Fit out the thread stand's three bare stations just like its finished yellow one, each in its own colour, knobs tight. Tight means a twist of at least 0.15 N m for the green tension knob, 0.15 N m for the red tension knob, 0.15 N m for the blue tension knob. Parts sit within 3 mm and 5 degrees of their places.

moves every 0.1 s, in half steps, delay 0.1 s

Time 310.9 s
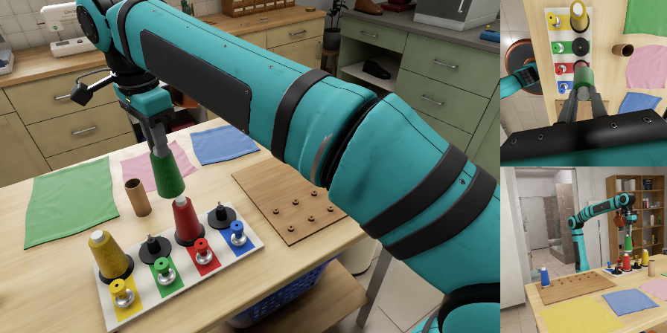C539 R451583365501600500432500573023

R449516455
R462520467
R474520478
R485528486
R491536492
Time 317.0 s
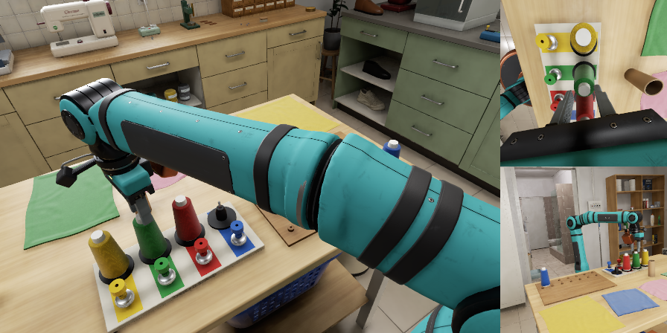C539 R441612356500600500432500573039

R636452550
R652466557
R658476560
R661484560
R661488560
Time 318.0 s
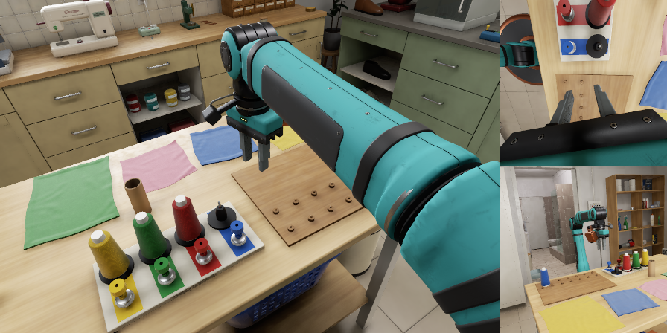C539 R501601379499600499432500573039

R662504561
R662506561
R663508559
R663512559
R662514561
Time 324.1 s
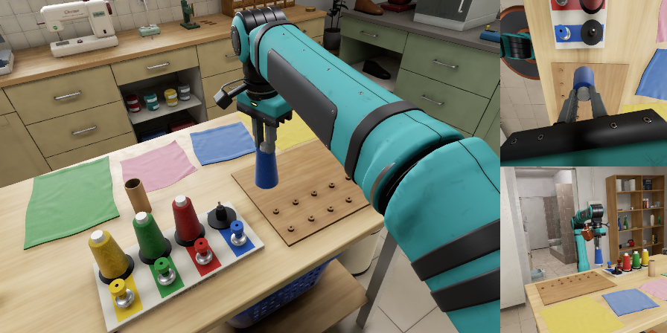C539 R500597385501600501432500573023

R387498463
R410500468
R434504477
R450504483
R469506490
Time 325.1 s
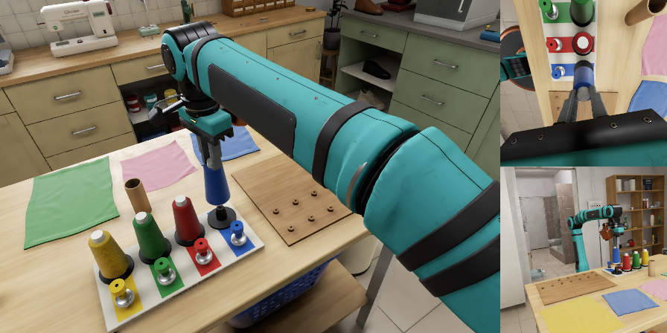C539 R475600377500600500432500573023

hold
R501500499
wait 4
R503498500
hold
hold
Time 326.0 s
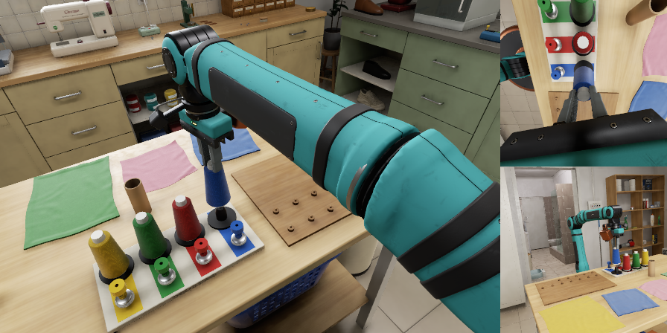C539 R475601377500600500432500573023

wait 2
R500502497
R500506497
R500510497
R500510497
R503512497
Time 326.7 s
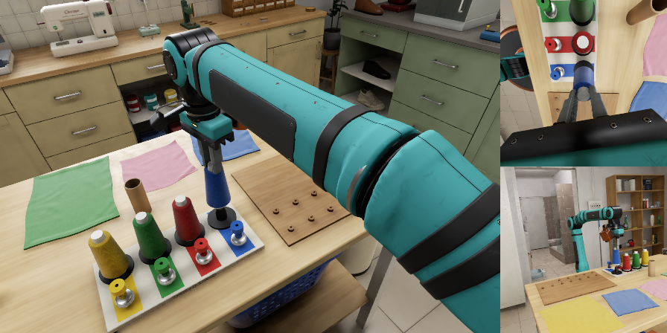C539 R475602377500600500432500573023

R503510497
R501510499
R501510499
R501512499
R501512499
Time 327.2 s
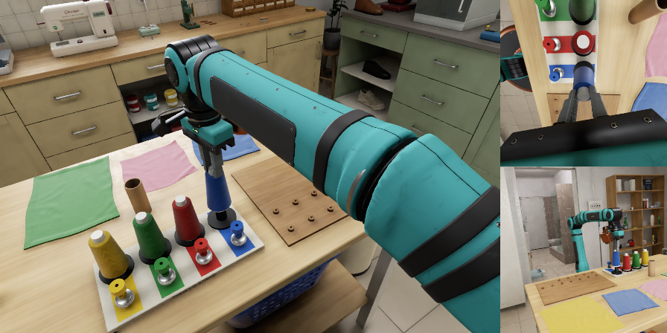C539 R475605377500600500432500573023

R501510499
R501510499
R501510499
R501512499
R500510497
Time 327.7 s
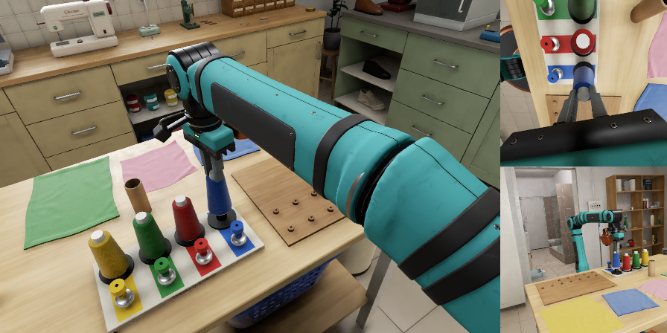C539 R475608377500600500432500573023

R500510497
R501510499
R501512499
R501512499
R501512499
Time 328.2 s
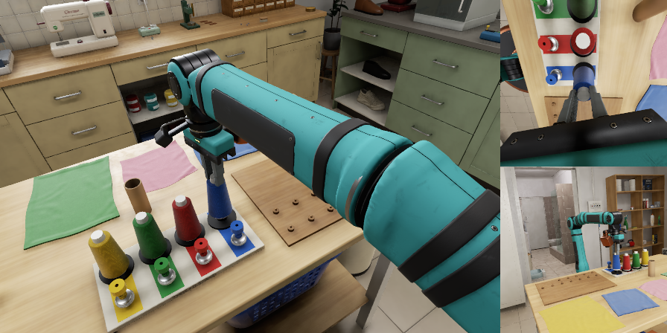C539 R475611377500600500432500573023

R501510499
R501510499
R501510499
R501510499
R501510499
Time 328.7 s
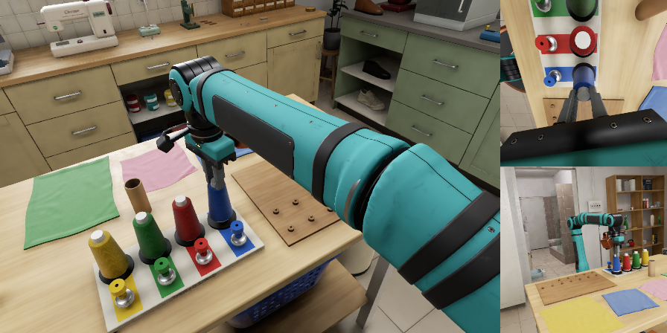C539 R475614377500600500432500573023

R501510499
hold
R501502499
hold
hold
R501500499500500500537
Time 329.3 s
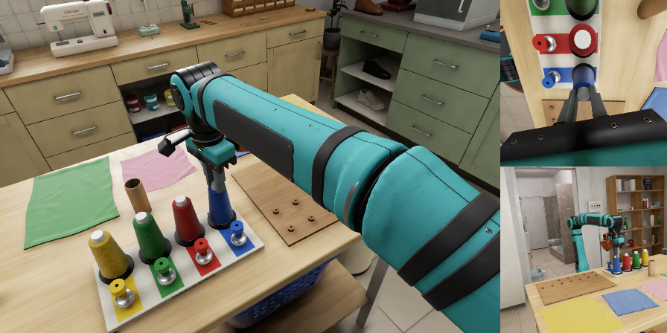C539 R475616377500600500432500573023

hold
hold
hold
hold
hold
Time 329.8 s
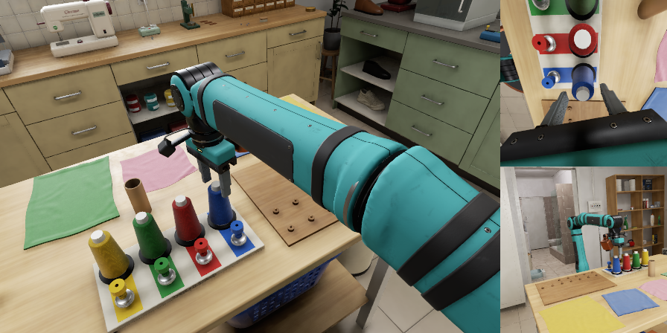C539 R475616377500600500432500573060

R500488497
R500474497
R501446499
R501412499
R501390499
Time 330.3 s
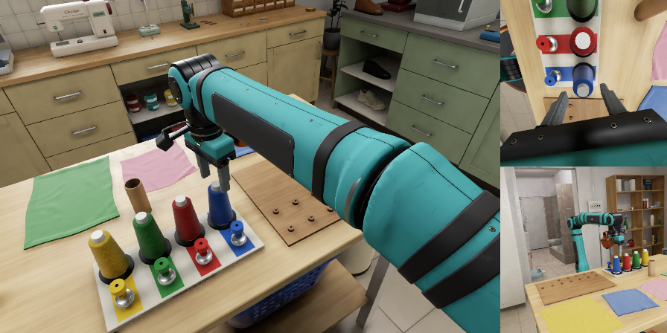C539 R475610377500600500432500573060

R501384499
R501400499
R501424499
R503454497
R503476497
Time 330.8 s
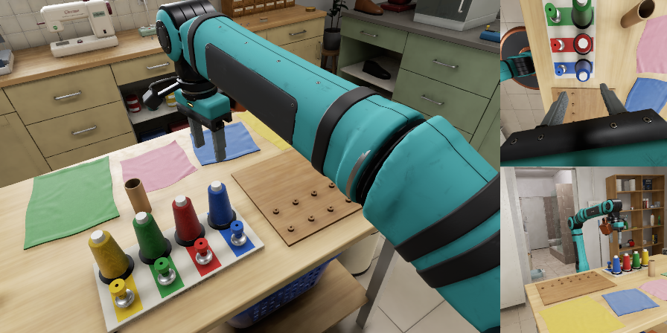C539 R475590377500600500432500573060

hold
hold
hold
hold
hold
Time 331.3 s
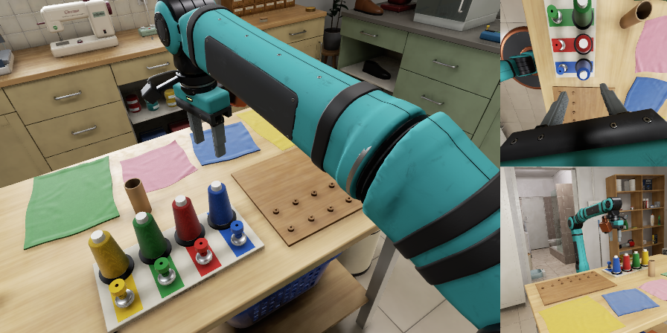C539 R475588377500600500432500573060

hold
hold
hold
hold
hold
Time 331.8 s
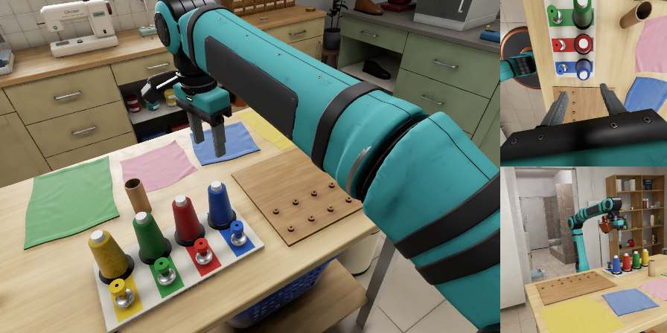C539 R475588377500600500432500573060

done
